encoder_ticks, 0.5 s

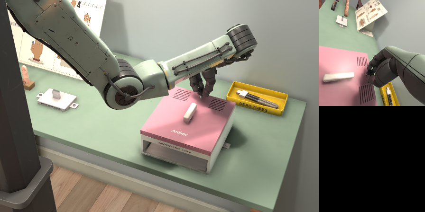R joints 46 24 78 38 -103 -88, 524 -283 133, 0 -1 -100, 63 77 0, 18, tips 19 35 148, 31 70 150, 8 73 150, -14 52 67. Torso joints 766. Base. Camera -609 -530 1017, 73 25 -64, 33 -94 1
2567,2325,2937,2478,872,1051,18,19,35,148,31,70,150,8,73,150,-14,52,67,766,0,0,2048

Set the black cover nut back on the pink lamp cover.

2564,2321,2928,2475,884,1045,3,21,50,144,29,62,147,8,66,147,-13,51,68,766,0,0,2048
